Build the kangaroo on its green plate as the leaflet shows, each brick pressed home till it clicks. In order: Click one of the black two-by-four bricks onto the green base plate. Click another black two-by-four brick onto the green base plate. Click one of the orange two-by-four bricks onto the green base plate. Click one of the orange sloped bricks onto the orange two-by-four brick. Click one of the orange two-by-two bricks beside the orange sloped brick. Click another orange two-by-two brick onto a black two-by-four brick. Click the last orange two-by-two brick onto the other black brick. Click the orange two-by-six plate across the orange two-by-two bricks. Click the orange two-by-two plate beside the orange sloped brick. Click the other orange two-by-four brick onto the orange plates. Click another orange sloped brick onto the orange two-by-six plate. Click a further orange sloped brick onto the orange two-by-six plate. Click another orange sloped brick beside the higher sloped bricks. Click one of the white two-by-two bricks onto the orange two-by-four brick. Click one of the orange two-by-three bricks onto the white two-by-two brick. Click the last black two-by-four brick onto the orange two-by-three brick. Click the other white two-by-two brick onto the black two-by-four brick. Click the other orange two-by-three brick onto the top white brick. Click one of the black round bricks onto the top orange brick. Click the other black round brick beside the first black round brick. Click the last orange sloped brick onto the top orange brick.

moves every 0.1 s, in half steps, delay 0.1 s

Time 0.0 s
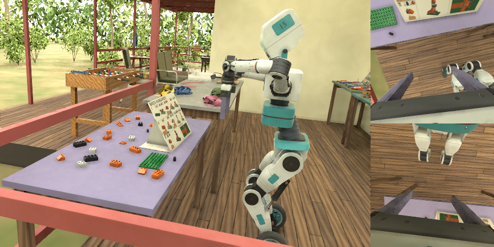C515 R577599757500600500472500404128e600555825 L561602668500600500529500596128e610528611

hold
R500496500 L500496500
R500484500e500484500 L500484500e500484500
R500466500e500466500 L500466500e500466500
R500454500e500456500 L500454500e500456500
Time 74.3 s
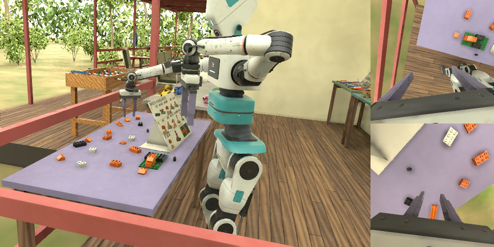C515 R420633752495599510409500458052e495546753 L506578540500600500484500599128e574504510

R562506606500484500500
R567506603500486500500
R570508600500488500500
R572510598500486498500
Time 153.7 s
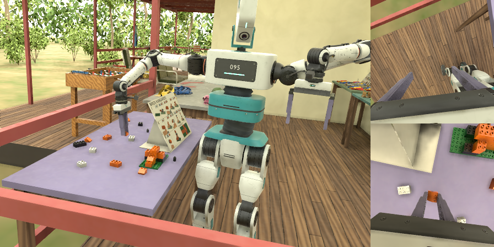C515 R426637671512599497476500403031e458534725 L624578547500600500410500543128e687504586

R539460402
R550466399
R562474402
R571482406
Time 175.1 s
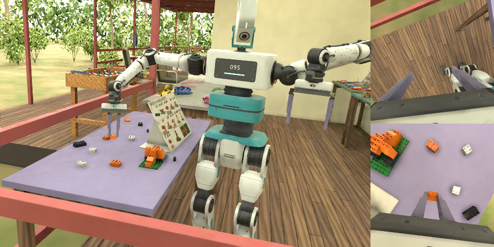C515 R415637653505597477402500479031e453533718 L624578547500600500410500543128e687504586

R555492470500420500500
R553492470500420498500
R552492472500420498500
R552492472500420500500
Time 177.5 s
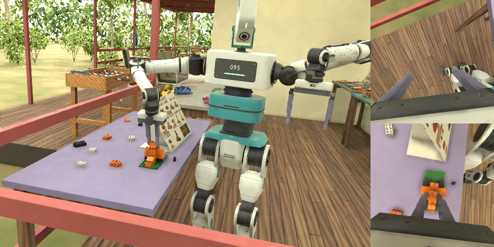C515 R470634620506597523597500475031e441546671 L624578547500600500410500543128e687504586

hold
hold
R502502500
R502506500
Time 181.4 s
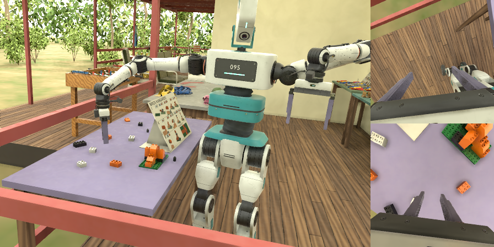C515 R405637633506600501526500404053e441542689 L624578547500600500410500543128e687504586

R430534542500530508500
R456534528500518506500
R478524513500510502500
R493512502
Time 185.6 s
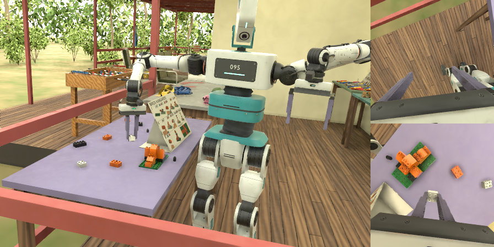C515 R443630633499600500406499467031e446537704 L624578547500600500410500543128e687504586

R612484480500566498500
R605492483499556498500
R575508488499538498500e489512460
R541520494500522498500e491504471
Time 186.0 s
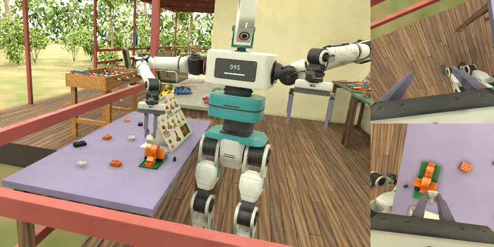C515 R469627628500600500402500518031e443540695 L624578547500600500410500543128e687504586

R516516496e496502484
R504508499
hold
hold
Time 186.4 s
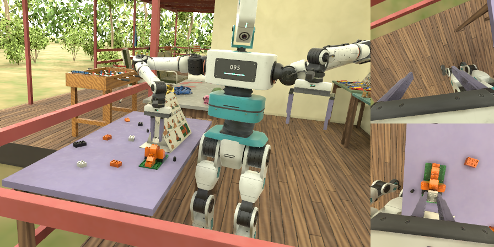C515 R473630628500600500403500524031e442541693 L624578547500600500410500543128e687504586

R500516500500500502500
R498530500
R499528498500500502500
R499518498
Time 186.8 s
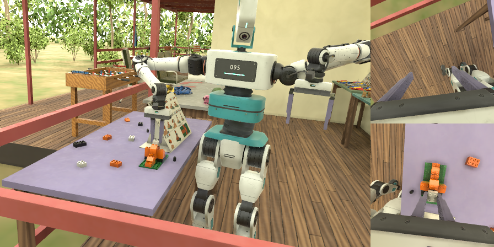C515 R473634628499600500403499524031e442542691 L624578547500600500410500543128e687504586

R500508498
R500504498
R498504500
R498506500
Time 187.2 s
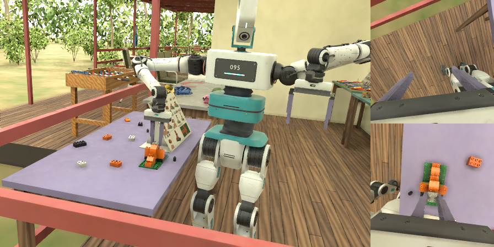C515 R473636627499600500403499524031e442543691 L624578547500600500410500543128e687504586

R500510500
R500512500
R500516500
R500518500
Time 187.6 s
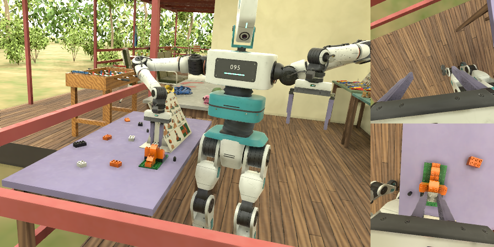C515 R472637627499600500403499524031e442543690 L624578547500600500410500543128e687504586

hold
R500514500
R500508500
R500504500
R500502500
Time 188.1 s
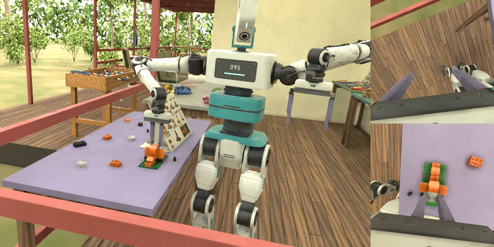C515 R472637627499600500403499524031e442543690 L624578547500600500410500543128e687504586

hold
hold
R500502500500500500515
R500502500500500500509
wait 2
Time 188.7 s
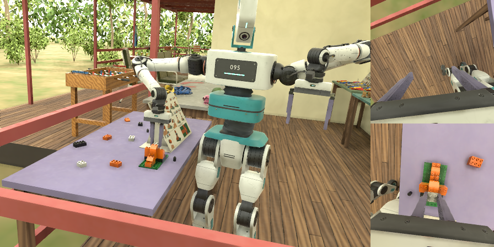C515 R472637627499600500403499524041e442543690 L624578547500600500410500543128e687504586

hold
hold
R500488500
R500466500
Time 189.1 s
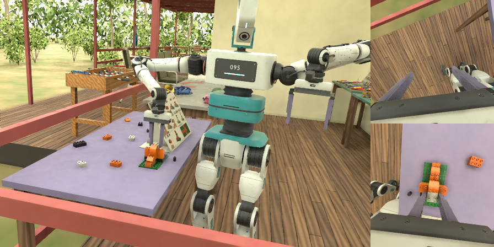C515 R472637627499600500403499524040e442543691 L624578547500600500410500543128e687504586

R483450510
R450448527500502500500
R421464544
R403486558500504500500
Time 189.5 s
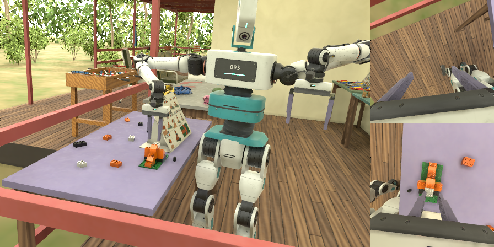C515 R468628630499600500403499525040e444539698 L624578547500600500410500543128e687504586

R395502565500504500513
R394508569500506500500
R397512573500506500500
R403516577502504500500e526492544
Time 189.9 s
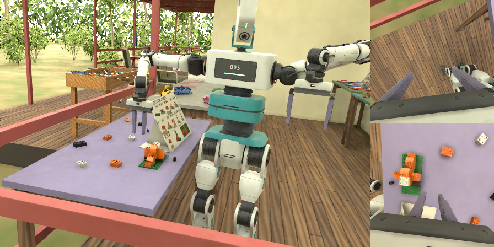C515 R446627643500600499404500528040e451534714 L624578547500600500410500543128e687504586

R406520580502504500500
R407520582500506500500
R412524589500506500500
R416524590500506502500
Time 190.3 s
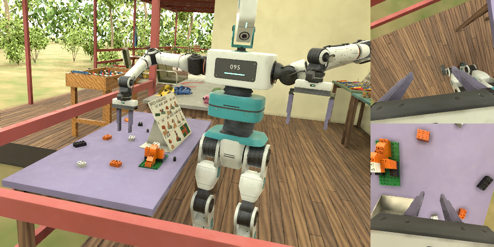C515 R422631663501600500405501532053e456531723 L624578547500600500410500543128e687504586

R420526591501506502500
R423528594e498508500
R427532593500504500500e495512495
R434534591500504502500e490514489
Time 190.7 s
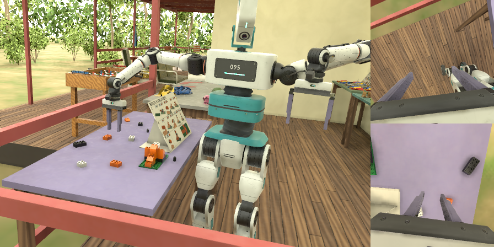C515 R405637684501600500407501536053e456533722 L624578547500600500410500543128e687504586

R448536576
R465534549501502502500
R482526524
hold
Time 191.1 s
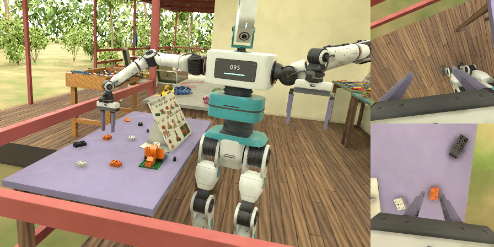C515 R396644697500600499407501538053e454535719 L624578547500600500410500543128e687504586

hold
R500500500
hold
hold
R500520500
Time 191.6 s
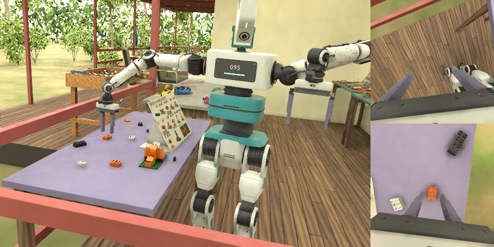C515 R395646698500600500407500538053e453535718 L624578547500600500410500543128e687504586

R500538500
R498538500
R500528500
R500518500
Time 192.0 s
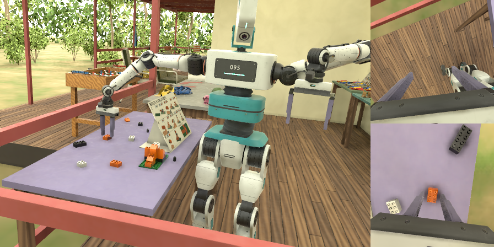C515 R395652698500600500407500538053e451537714 L624578547500600500410500543128e687504586

R500510500
hold
hold
R500500500500500500460
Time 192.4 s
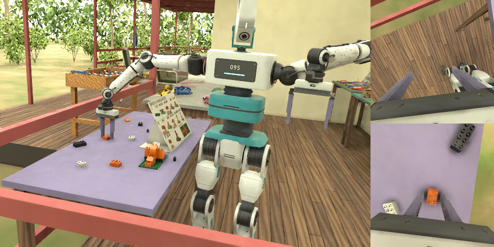C515 R395655698500600500407500538053e450537712 L624578547500600500410500543128e687504586

R500500500500500500460
R500500500500498500460
R500500500500500500460
R500500500500500500469
hold
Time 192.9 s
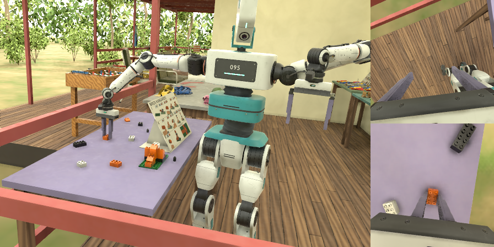C515 R395655698500600500407500538031e450537712 L624578547500600500410500543128e687504586

hold
hold
R500478498
R506456491
R526450463
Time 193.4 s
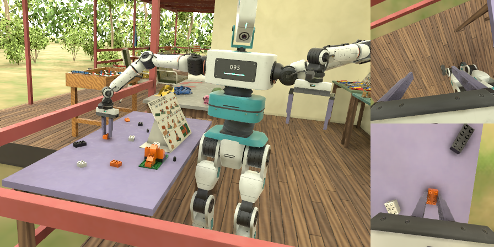C515 R395650697500600500407500537031e452536716 L623578547500600500410500543128e687504586

R548454430500498498500
R562460408500496498500
R567466403498496500500
R573470405498496500500
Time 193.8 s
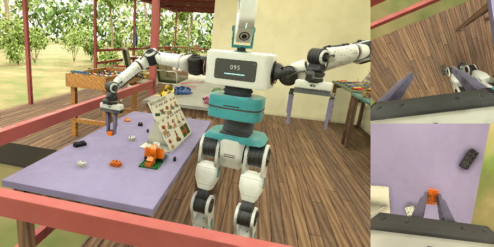C515 R406642682499600500407499536031e455533720 L624578547500600500410500543128e687504586

R577470406500496498500e500500500
R581472407500494498500e494508492
R582472409499494498500e489506485
R588474413499496498500e484508480
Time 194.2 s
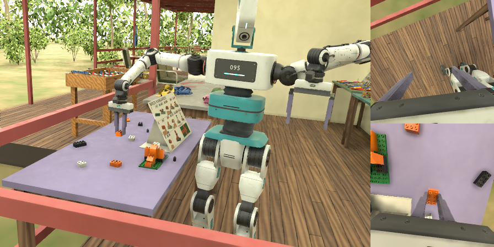C515 R425634659499600500405499531031e454532719 L624577547500600500410500543128e687504586

R593476418500496498500
R594478420500494500500
R597480425500494500500
R600480428499496498500
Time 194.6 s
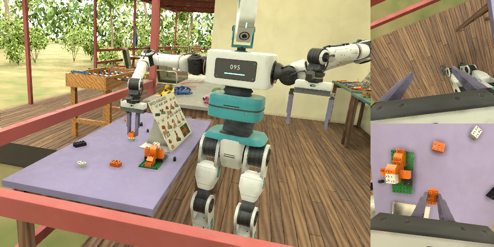C515 R445629642499600500404499528031e449535712 L624578547500600500410500543128e687504586

R602482431499496498500
R600488436500496498500
R593496443500496500500
R566512459
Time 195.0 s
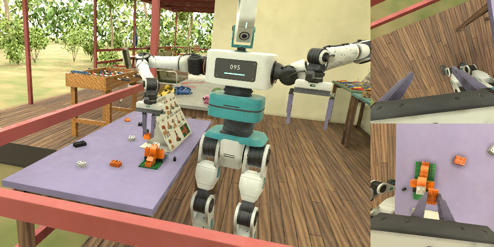C515 R464626629499600500403499525031e444538701 L624578547500600500410500543128e687504586

R536522478
R516518494
hold
hold
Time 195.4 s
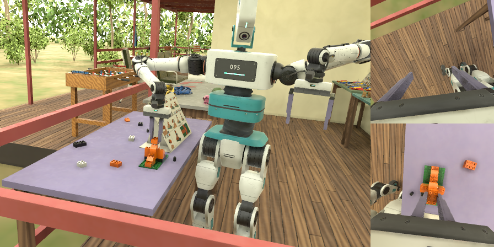C515 R472630625499600500403500525031e442542691 L624578547500600500410500543128e687504586

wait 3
R498500500
hold
R498500500
hold
hold
R500502500500498498500
R502506500
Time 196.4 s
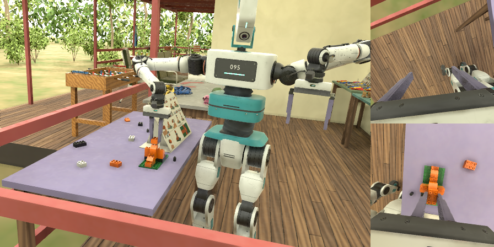C515 R472630625500600500403500524031e442542691 L624578547500600500410500543128e687504586

hold
R502504500
R500504500
R500508500
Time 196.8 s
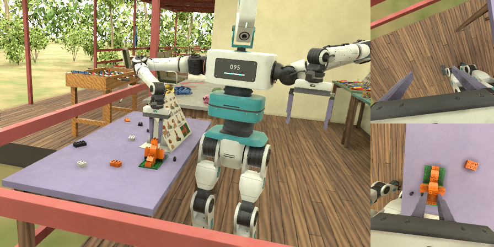C515 R472631625500600500403500524031e442542691 L624578547500600500410500543128e687504586

R500512500
R500516500
R500524500
R500528500
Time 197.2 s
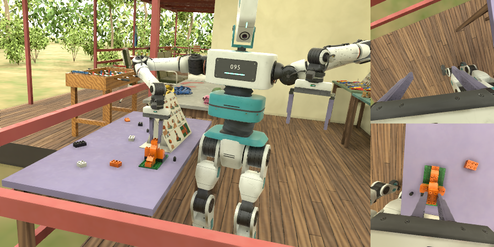C515 R472631625500600500403500524031e442542691 L624578547500600500410500543128e687504586

hold
R500526500
R502518500
R501512502
R502510500
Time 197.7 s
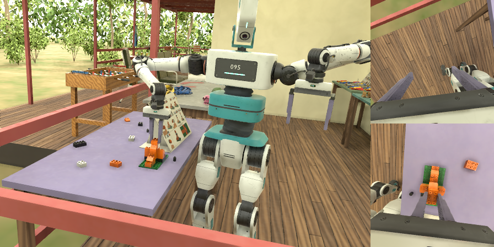C515 R472631625500600500403500524031e442543691 L624578547500600500410500543128e687504586

hold
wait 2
R502504500
R502500500
R500500498
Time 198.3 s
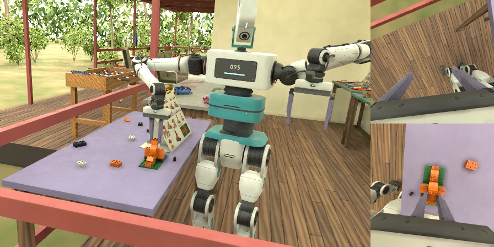C515 R472631625500600500403500524031e442543691 L624578547500600500410500543128e687504586

R499502498
R498502500
R498502501
R499500504
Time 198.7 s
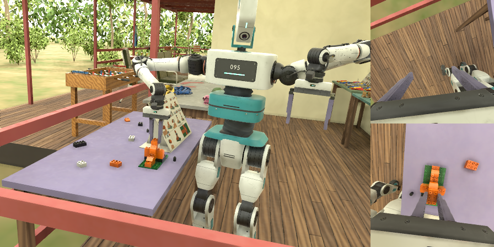C515 R472631625500600500403500524031e442542691 L624578547500600500410500543128e687504586

R503500505
R504500501
R503500497
R500500494
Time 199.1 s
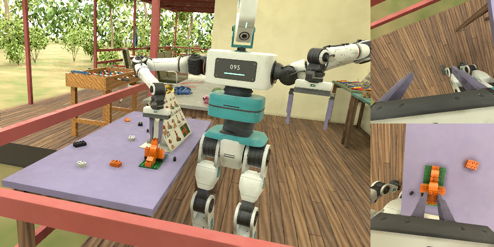C515 R472631625500600500403500524031e442542691 L624578547500600500410500543128e687504586

hold
R498500500
R500500502
R500502502
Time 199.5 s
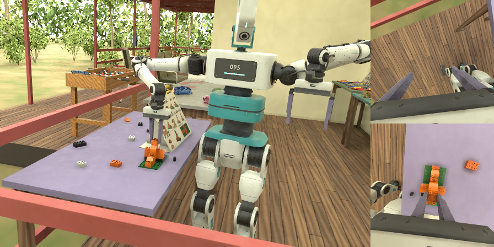C515 R472631625500600500403500524031e442543691 L624578547500600500410500543128e687504586

R500504502
R500510502
R500516502
R500520502
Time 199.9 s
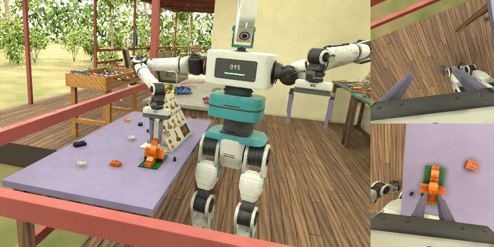C515 R472631625500600500403500524031e442543691 L624578547500600500410500543128e687504586

R500524502
hold
R500518502
R500512502
R500506502
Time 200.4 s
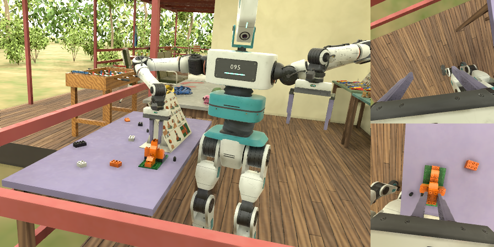C515 R472632625500600500403500524031e442543690 L624578547500600500410500543128e687504586

R500504502
hold
hold
R500500500500500500500
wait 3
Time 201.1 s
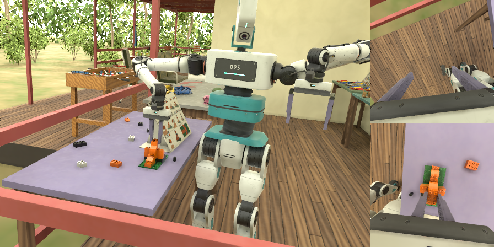C515 R472632625500600500403500524031e442543691 L624578547500600500410500543128e687504586

R500500500500500500515
R500500500500500500509
hold
hold
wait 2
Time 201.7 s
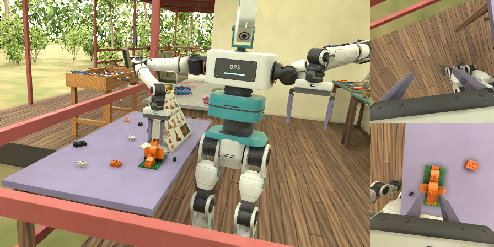C515 R472632625500600500403500524041e442543691 L624578547500600500410500543128e687504586

hold
R500484500
R500462502
R475450517502496499500
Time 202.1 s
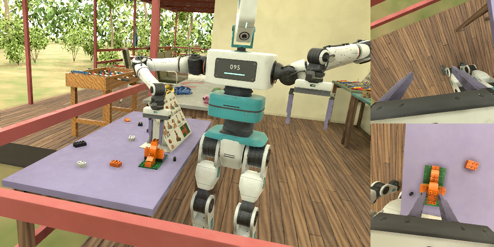C515 R472630625500600500403500524040e442542692 L624578547500600500410500543128e687504586

R443450537504490499500
R417466553504484499500
R403486567506480500540
R399498576508476500540
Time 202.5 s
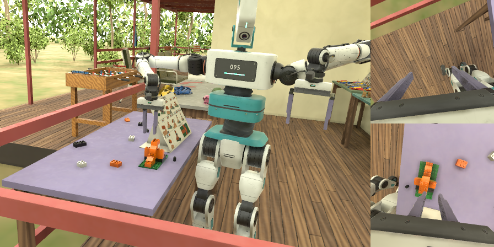C515 R458621634501600502401500515040e447536707 L624578547500600500410500543128e687504586

R402504579508474500540
R407508584508472500540
R410512589508470500540e526488544
R416514597508470502521e530490545
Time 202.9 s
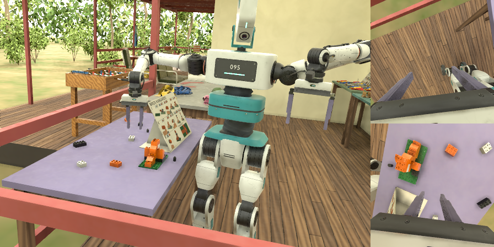C515 R440621649500600507400500498063e451532715 L624578547500600500410500543128e687504586

R423514600510470502500
R430518606510470502500
R436520608507470504500
R441522611507470504500
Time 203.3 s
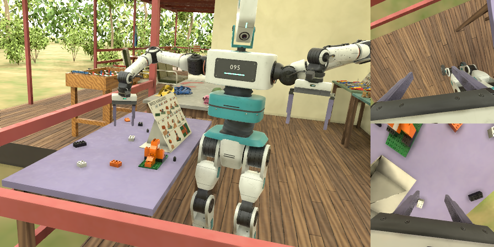C515 R421626674497599513404501473084e459528725 L624578547500600500410500543128e687504586

R449522613509470504500e526490527
R455526615507472504500
R461530616505474505500
R470534614507478504500
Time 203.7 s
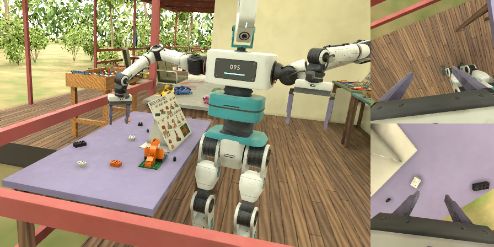C515 R411630696492598517411500455084e463526730 L624578547500600500410500543128e687504586

R474536605505480503500e515502514
R480536580503484503500
R489534551503490503500
R494522523
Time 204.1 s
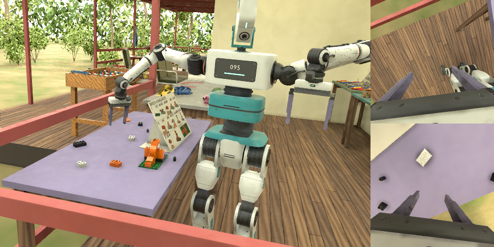C515 R405639719487597519419500441084e466526732 L624578547500600500410500543128e687504586

R499510506
hold
hold
hold
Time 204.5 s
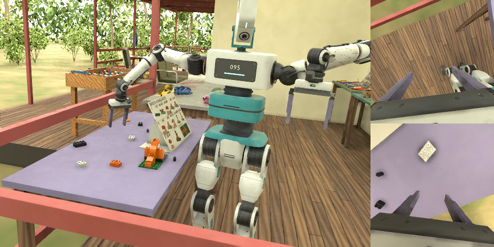C515 R405641721486597519419500441084e466526732 L624578547500600500410500543128e687504586

hold
B500500503
B500500516
B500500534
R499498496 L502500500 B500500548
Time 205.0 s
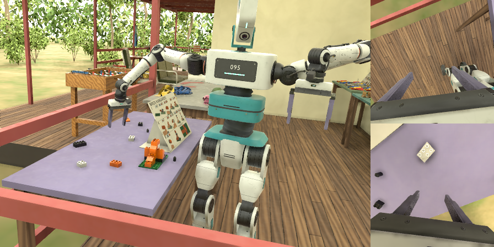C515 R404641718486597519421500439084e465526730 L626578548500600500409500541128e688504588

B500500552
L502500500 B500500547
B500500534
B501500515
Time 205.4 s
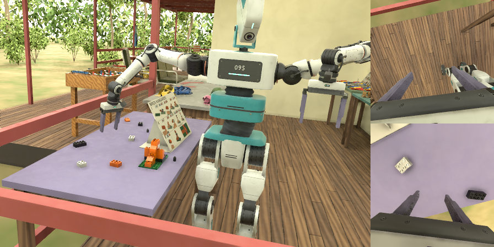C515 R397641689483597517431500427084e454526709 L643578557500600500404500526128e699504609

R499500504 L496500499 B509500502
B523500498
R500502498 B539500499
B550500500
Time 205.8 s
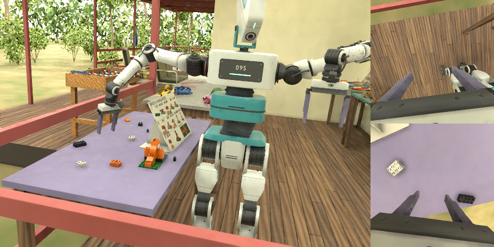C515 R395641681483597516432500427084e452526701 L643577552500600499403500525128e697504600

L501502496 B554500501
B551500501
R500500502 B542500500
B528500500
